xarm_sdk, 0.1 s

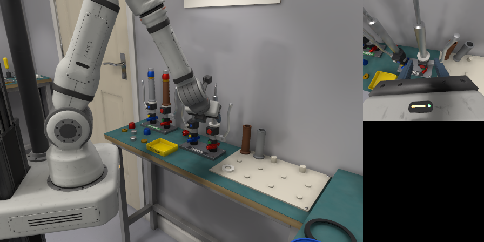R 510 173 163, 48 62 -62, 79 -61 0, 55. Camera 223 -719 499, 18 92 -35, 98 -20 0
arm.set_servo_cartesian([510.2, 173.4, 163.0, 179.8, -51.8, 52.7])
arm.set_gripper_position(428)

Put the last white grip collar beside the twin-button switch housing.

arm.set_servo_cartesian([492.2, 134.4, 166.0, 178.3, -50.5, 55.4])
